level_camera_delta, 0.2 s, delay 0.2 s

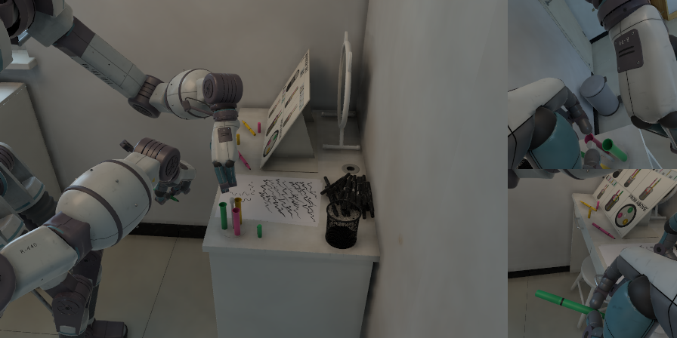R -243 765 967, -32 94 12, 61 11 78, 0, tips 24 45 133, 28 69 135, 9 56 80. L -93 721 967, 0 100 1, -16 -1 99, 12, tips 24 -35 134, 26 -81 135, 9 -55 92. Base. Camera 864, -1 57 82, 100 2 0

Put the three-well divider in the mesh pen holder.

R501501500t500503499i501497499m500500500 L502503498500500501499t500500500i500500500m500500500 B500500500
